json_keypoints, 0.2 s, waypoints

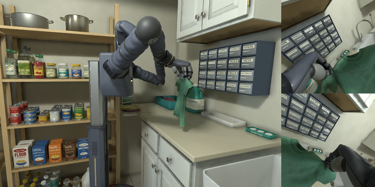R 469 -113 1251, 36 17 -92, 93 0 37, 0, tips 15 42 125, 21 49 125, 2 50 127, -13 47 122, -28 49 109. L 470 115 1252, 37 -16 -92, -93 0 -37, 0, tips 15 -39 125, 20 -51 126, 5 -50 125, -12 -47 122, -28 -49 109. Base. Camera 288 -1078 1286, -9 99 -13, 100 10 1
{"right": {"points": [425.5, -133.6, 1361.3, 459.9, -113.0, 1247.7, 478.5, -112.9, 1255.1], "thumb": [14.7, 41.6, 125.2], "index": [21.3, 49.5, 125.4], "middle": [2.4, 49.7, 126.8], "ring": [-12.7, 47.3, 121.8], "little": [-27.7, 48.9, 108.9]}, "left": {"points": [425.9, 134.9, 1361.9, 460.5, 115.1, 1248.3, 479.1, 115.1, 1255.7], "thumb": [15.0, -38.9, 125.4], "index": [20.4, -51.0, 125.8], "middle": [4.5, -50.3, 125.4], "ring": [-12.3, -46.9, 121.6], "little": [-27.8, -48.9, 109.4]}, "base": [0.0, 0.0, 0.000]}

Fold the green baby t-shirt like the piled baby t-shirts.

{"right": {"points": [425.2, -133.5, 1361.4, 459.6, -112.9, 1247.9, 478.1, -112.8, 1255.2], "thumb": [16.3, 59.2, 118.8], "index": [20.2, 41.8, 122.8], "middle": [4.1, 42.0, 122.9]}, "left": {"points": [425.5, 135.0, 1362.0, 460.2, 115.2, 1248.4, 478.8, 115.2, 1255.9], "thumb": [16.6, -57.8, 118.6], "index": [19.7, -40.6, 122.1], "middle": [4.7, -46.2, 123.2], "ring": [-12.3, -47.3, 121.5]}}
